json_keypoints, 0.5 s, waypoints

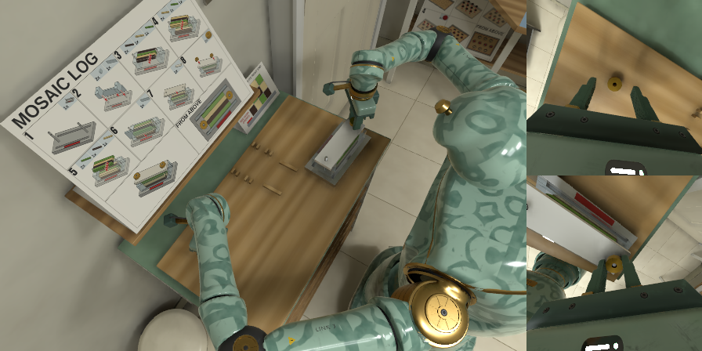R 429 -203 111, 0 0 -100, 67 -74 0, 27. L 595 298 71, 21 7 -98, 25 -97 -1, 62. Base. Camera 248 451 972, 32 -38 -87, -84 -54 -7
{"right": {"points": [429.6, -202.4, 231.2, 413.6, -185.3, 111.1, 445.3, -220.4, 111.2]}, "left": {"points": [569.9, 290.1, 188.3, 605.0, 258.5, 70.6, 584.4, 338.1, 71.8]}, "base": [0.0, 0.0, 0.000]}

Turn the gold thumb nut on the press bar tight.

{"right": {"points": [430.2, -203.3, 230.7, 411.6, -180.6, 110.7, 448.8, -226.7, 110.8]}, "left": {"points": [570.0, 289.7, 188.4, 605.2, 258.2, 70.6, 584.5, 337.8, 71.9]}, "base": [0.0, -0.1, 0.000]}
